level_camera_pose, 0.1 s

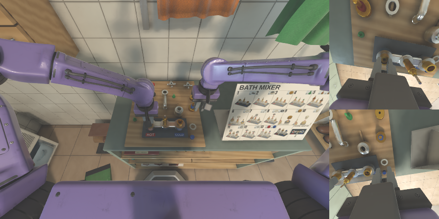R 157 468 313, 0 100 0, 100 0 0, 18. L -75 524 277, 0 100 0, 100 0 0, 18. Base. Head 0 57. Camera 629, 0 84 54, 100 0 0
R539617328500600500600500500018 L481631319500600500600500500018 B500500500 E500500

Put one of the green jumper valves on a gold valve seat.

R533622340500600500600500500018 L472630324500600500600500500018
